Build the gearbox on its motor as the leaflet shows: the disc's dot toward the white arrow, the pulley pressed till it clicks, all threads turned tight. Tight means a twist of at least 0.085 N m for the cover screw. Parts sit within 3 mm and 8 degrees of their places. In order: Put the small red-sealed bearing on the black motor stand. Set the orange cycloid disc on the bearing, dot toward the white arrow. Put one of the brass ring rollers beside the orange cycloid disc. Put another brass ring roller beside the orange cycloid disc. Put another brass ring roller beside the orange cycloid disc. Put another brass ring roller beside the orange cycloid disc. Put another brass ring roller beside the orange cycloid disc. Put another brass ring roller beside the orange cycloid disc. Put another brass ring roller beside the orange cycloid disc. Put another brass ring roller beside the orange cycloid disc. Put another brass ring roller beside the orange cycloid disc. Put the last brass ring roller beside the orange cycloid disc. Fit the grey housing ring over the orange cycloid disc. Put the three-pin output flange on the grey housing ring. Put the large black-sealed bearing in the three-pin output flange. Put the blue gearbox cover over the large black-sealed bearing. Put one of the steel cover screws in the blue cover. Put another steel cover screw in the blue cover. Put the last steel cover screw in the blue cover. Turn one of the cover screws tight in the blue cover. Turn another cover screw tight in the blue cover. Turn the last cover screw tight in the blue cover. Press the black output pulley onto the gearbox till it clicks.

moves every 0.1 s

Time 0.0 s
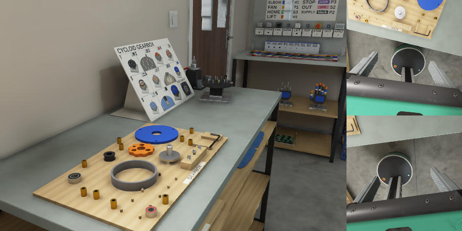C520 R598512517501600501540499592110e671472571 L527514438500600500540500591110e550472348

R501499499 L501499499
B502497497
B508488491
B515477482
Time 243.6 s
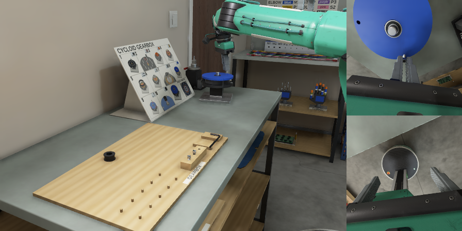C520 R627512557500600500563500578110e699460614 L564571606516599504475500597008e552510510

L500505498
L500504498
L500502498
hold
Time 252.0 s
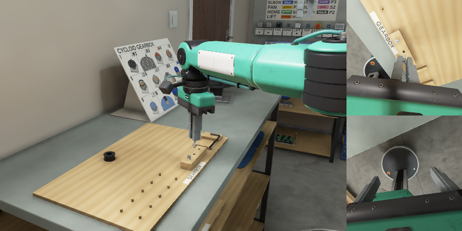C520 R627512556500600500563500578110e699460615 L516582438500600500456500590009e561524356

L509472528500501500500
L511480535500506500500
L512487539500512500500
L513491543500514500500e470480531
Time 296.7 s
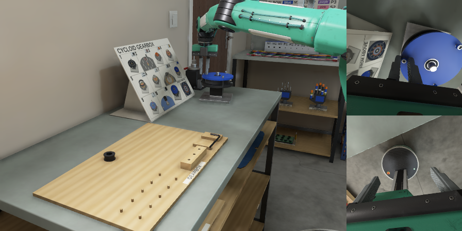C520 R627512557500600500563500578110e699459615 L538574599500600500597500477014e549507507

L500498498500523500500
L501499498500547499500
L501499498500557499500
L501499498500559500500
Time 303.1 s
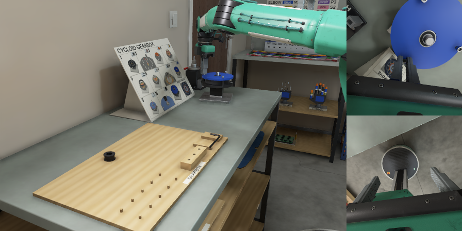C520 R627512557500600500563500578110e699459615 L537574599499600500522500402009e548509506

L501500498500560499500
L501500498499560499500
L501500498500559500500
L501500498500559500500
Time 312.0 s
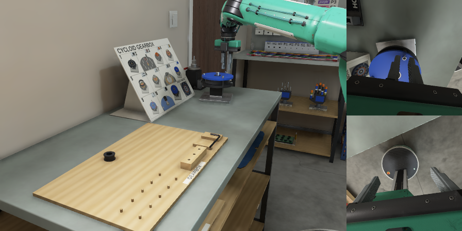C520 R627512557500600500563500578110e699460614 L564570606500600500586500448018e557501513

L500499499500497500500
hold
hold
hold
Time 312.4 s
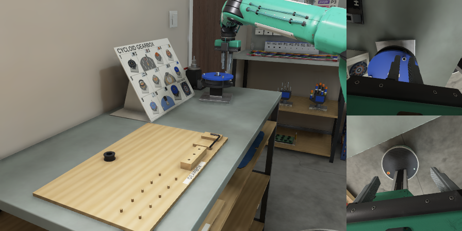C520 R627512557500600500563500578110e699460614 L564570606500600500587500451018e558501513

L500502497
L500505496
L500506497
L500505498
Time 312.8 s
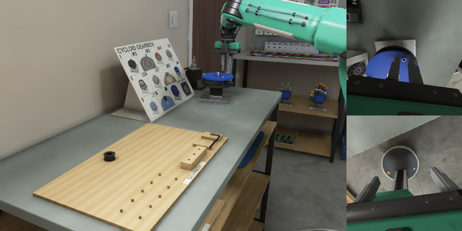C520 R627512557500600500563500578110e699460614 L564572605500600500587500451018e557502513

L500503499
hold
hold
hold
L501499498500524500482
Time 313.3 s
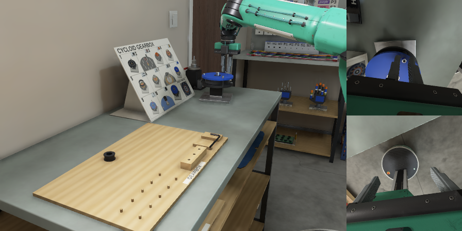C520 R627512557500600500563500578110e699460614 L564573606500600500587500451018e557503513

L500499498500548500500
L500500498500557500500
L501500498500557500500
L501500498500558500500e501505502
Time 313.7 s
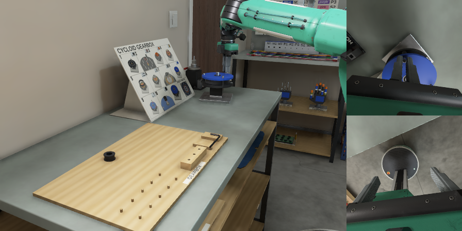C520 R627512557500600500563500578110e699460614 L564573606500600500527500404009e556505513

L501500498500558500500
L501500498500558501500
L501500498500558500500
L501500498500558500500
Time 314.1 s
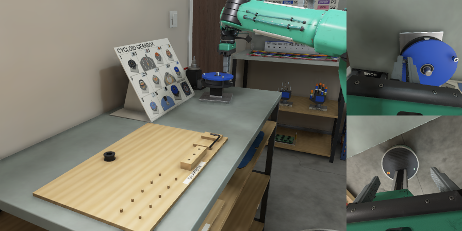C520 R627512557500600500563500578110e699460614 L564573606500600500444500417009e555507513

L501500498500558500500
L501500498499557500500
L501500498499557500500
L501500498500558500500
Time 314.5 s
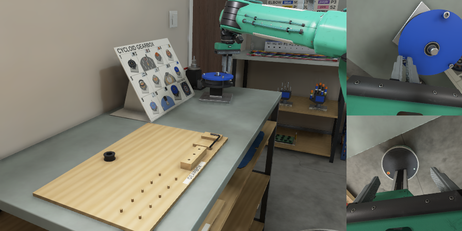C520 R627512557500600500563500578110e699460614 L564573606500600500401500489009e555509512

L501501498500558500500
L501501498500558500500
L501501498500557500500
L501501498499557500500
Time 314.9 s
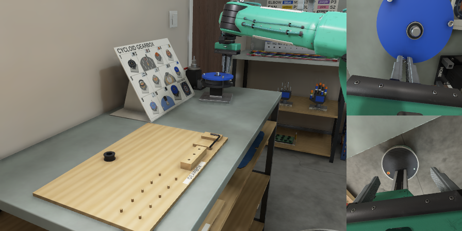C520 R627512557500600500563500578110e699460614 L564573606500600501428499569009e554511512

L501501498499557500500
L501501498499558500500
L501501498500558499500
L501501498500558499500
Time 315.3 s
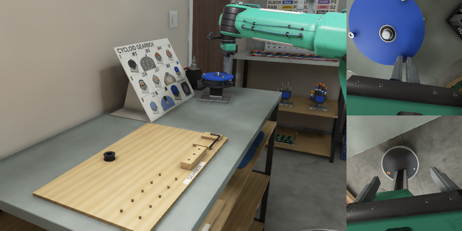C520 R627512557500600500563500578110e699460614 L564573606500600501505499600009e554513512

L501501498499558500500
L501501498499558500500
L501501498500558500500
L501501498500558500500
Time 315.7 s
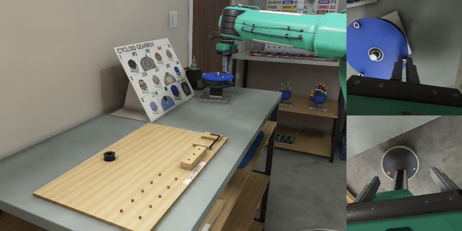C520 R627512557500600500563500578110e699460614 L564573606500600501579500561009e554514512

L501501498499554500500
L501501498499533500500
L501501498500512500500
hold
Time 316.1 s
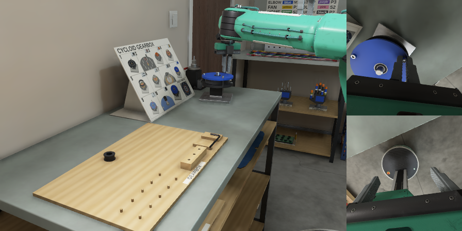C520 R627512557500600500563500578110e699460614 L564573606500600500599500513009e554515512

hold
L500499498500500500500
hold
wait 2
L501500498500475500510
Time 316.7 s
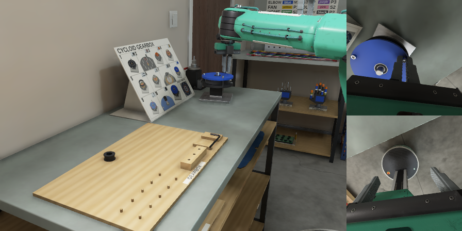C520 R627512557500600500563500578110e699460614 L564573606500600501599500512009e554515512

L501501498500450500507
L501501498500442500500
L501500498500442500500
L500499498501442500500
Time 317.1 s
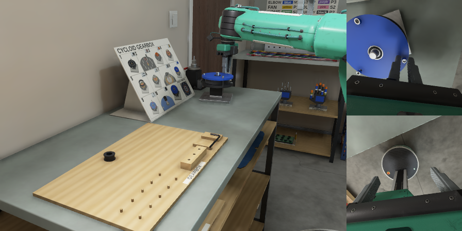C520 R627512557500600500563500578110e699460614 L564574605500600500560500580016e554515512

L500499499501441500500
L500499499501440500500
L501499498500442500500
L500498498500442500500
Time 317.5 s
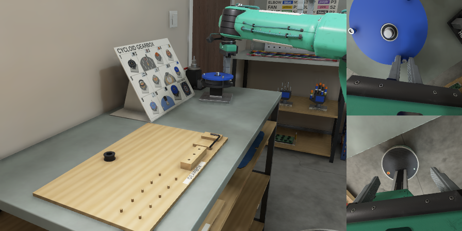C520 R627512557500600500563500578110e699460614 L564574605500600500477500597016e554514512

L500498498501441500500
L500499498501442500500
L500499498501441500500
L500499499500441500500
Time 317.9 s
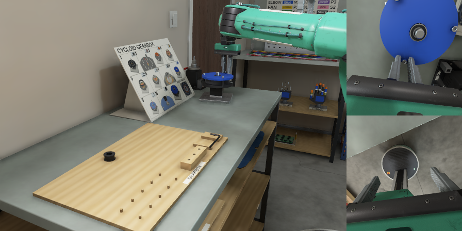C520 R627512557500600500563500578110e699460614 L564574605500600500410500544016e554513512

L500498499500442500500
L501499499501441500500e503496503
L500499498501441500500
L500499498501441500500
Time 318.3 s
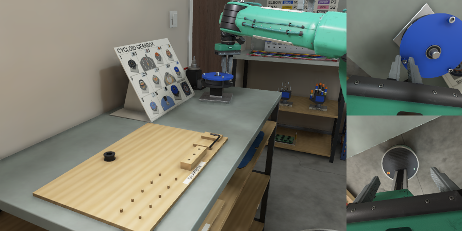C520 R627512557500600500563500578110e699460614 L564574606500600500409500459016e554511512

L500498498500441500500
L500499498500441500500
L500499499501441500500
L500499499501441500500
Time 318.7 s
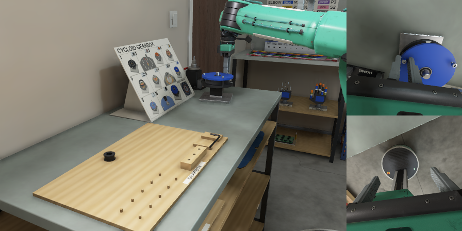C520 R627512557500600500563500578110e699460614 L564574606500600500474500404016e555509512

L500499498500441500500
L501499498500442499500
L501498498501441500500e503494502
L500498498500441500500
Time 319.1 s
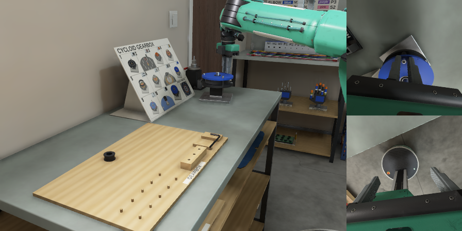C520 R627512557500600500563500578110e699460614 L564574605500600500558501418016e555507512

L500498499500445500500
L500500498500465500500
L501499498501492500485
L500499498500523500500
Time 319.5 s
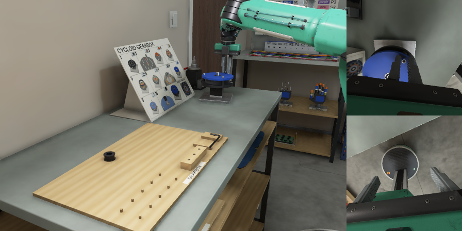C520 R627512557500600500563500578110e699460614 L564574605500600500590501457010e556505513

L500499498500547500500
L501499498500558500500
L501499498500560500500
L501499498499559500500
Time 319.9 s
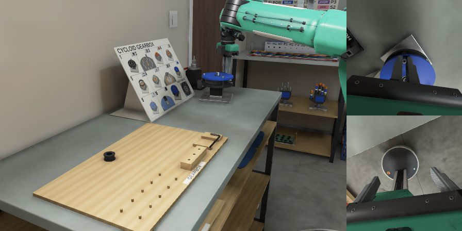C520 R627512557500600500563500578110e699460614 L564574606500600501534501406009e555508512

L501499498499559500500
L501499498500559500500
L501499498500559500500
L501499498500560500500
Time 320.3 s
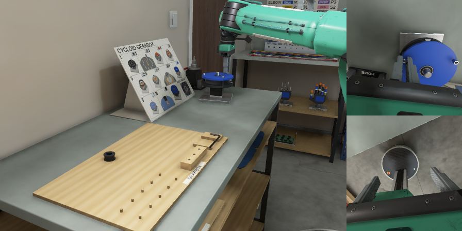C520 R627512557500600500563500578110e699460614 L564574606500600500448500415009e555510512

L501499498500558500500
L501499498500559500500
L501499498499559500500
L501499498499559500500
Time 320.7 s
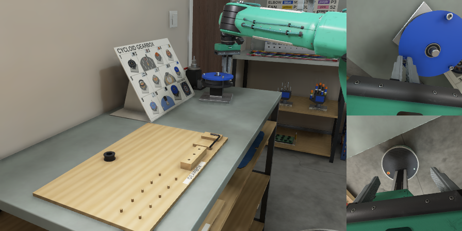C520 R627512557500600500563500578110e699460614 L564574606500600500401500486009e554512512

L501499498500559500500
L501499498500559500500
L501499498500559500500
L501499498499559500500
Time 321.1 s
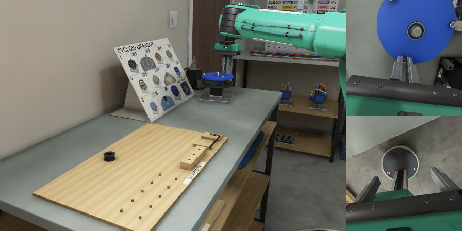C520 R627512557500600500563500578110e699460614 L564574606500600501426499568009e554513512

L501499498499559500500
L501499498500558500500
L501499498500558499500
L501500498499559500500
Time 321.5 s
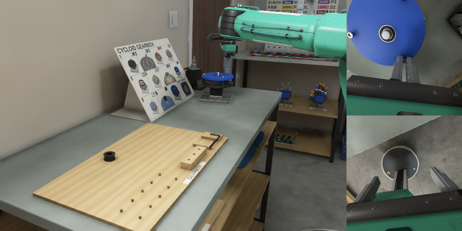C520 R627512557500600500563500578110e699460614 L564574606500600501505499600009e554515512

L501500498500560500500
L501500498500559500500
L501500498499558500500
L501500498499559500500
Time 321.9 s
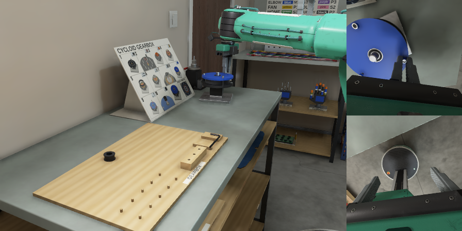C520 R627512557500600500563500578110e699460614 L564574606500600501581500559009e554516512

L501500498500555500500
L501500498500534500500
L501500498500513500500
hold
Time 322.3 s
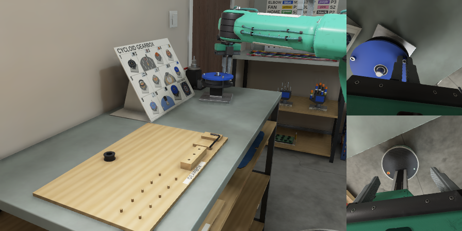C520 R627512557500600500563500578110e699460614 L564574606500600501600500510009e553516512

hold
L501499498500475500510
L501499498500450500508
L501499498500441500500
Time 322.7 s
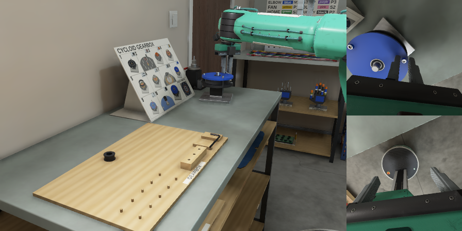C520 R627512557500600500563500578110e699460614 L564574605500600500590500543016e554516512

L500498499500440500500e504496503
L500498499501441500500
L500498498501441500500
L499499498501441499500
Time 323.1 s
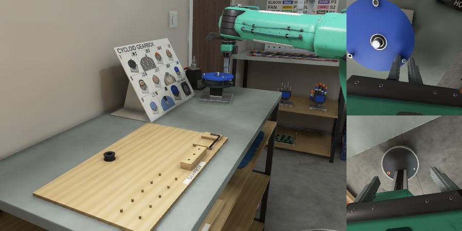C520 R627512557500600500563500578110e699460614 L564574605500600500524500597017e554514512

L500499499501440499500
L500499498500441500500
L501499498500441500500
L501499498500440500500
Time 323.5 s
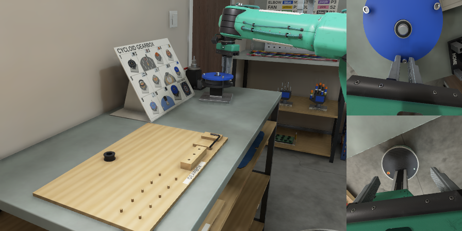C520 R627512557500600500563500578110e699460614 L564574605500600500439500579017e554513512

L500499498501441500500
L499498499501441500500
L500498499500441500500
L501499499500441500500e505495504
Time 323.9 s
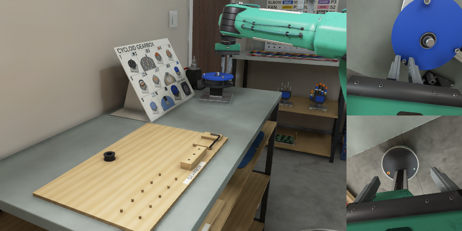C520 R627512557500600500563500578110e699460614 L564574606500600500400500504017e554512512

L501499498501441500500
L500498498501441500500
L499498498500440500500
L500499498500441500500
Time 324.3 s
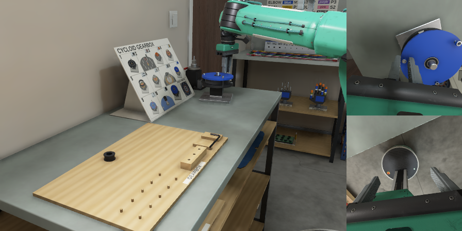C520 R627512557500600500563500578110e699460614 L564574605500600500434500425017e555510512

L501499499500441500500
L500499499500442500500
L500499498501441500500
L500499498501441500500
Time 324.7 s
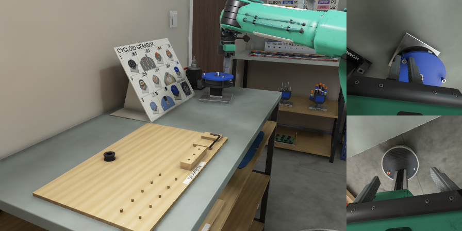C520 R627512557500600500563500578110e699460614 L564574606500600500516500401017e555508512

L500499498500440500500
L500499498500441500500
L501498499501445500500
L500499499501466500500
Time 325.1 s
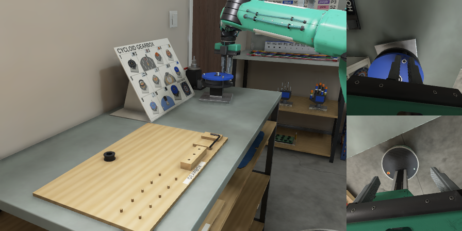C520 R627512557500600500563500578110e699460614 L564574606499600501586501449017e556506513

L500499498500492499484
L501499498500523499500
L501499498500547500500
L501499498500558501500
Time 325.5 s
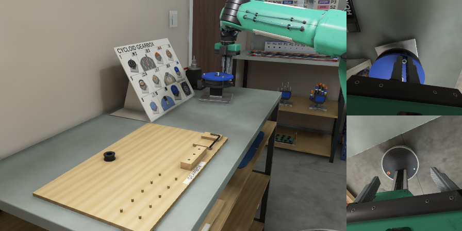C520 R627512557500600500563500578110e699460614 L564574606500600501570500429009e555507512

L501499498500559501500
L501499498499559500500
L501499498499559500500
L501499498500559500500
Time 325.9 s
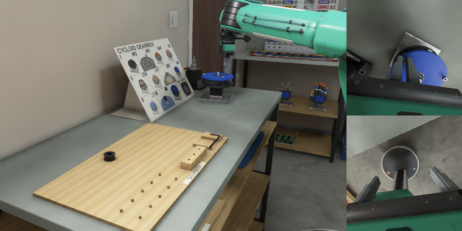C520 R627512557500600500563500578110e699460614 L564574606500600500489500401009e555509513

L501499498500559500500
L501499498500558500500
L501499498500559500500
L501499498500559500500
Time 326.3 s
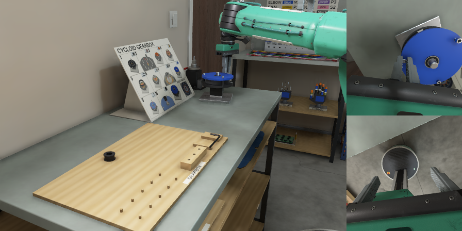C520 R627512557500600500563500578110e699460614 L564574606500600501417500444009e554511512

L501499498499560500500
L501499498499559500500
L501499498500558500500
L501499498500559500500
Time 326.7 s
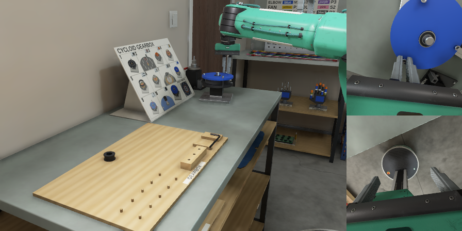C520 R627512557500600500563500578110e699460614 L564574606500600500405500530009e554513512

L501500498500559500500
L501500498500560500500
L501500498499560500500
L501500498499558500500
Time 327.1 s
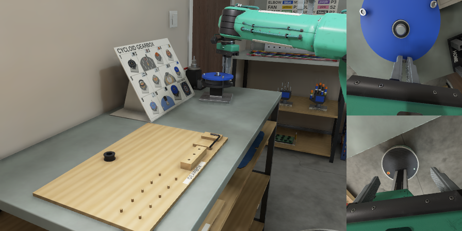C520 R627512557500600500563500578110e699460614 L564574606500600501463499593009e554514512

L501500498499559500500
L501500498500559500500
L501500498500559500500
L501500498499559500500
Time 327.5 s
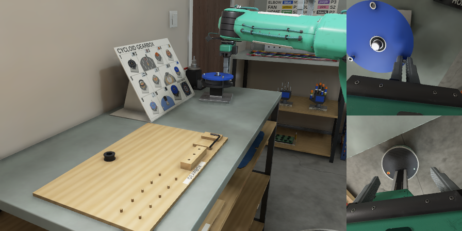C520 R627512557500600500563500578110e699460614 L564574606500600501549499587009e553515512

L501500498499559500500
L501500498499560500500
L501500498500555500500
L501500498500534500500
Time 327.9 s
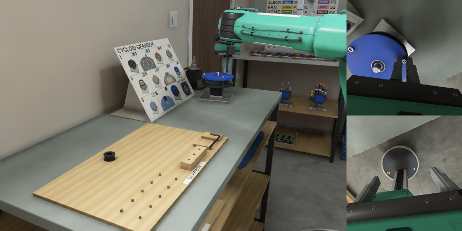C520 R627512557500600500563500578110e699460614 L564574606500600501598500520009e553516512

hold
hold
L501500498500500500500
hold
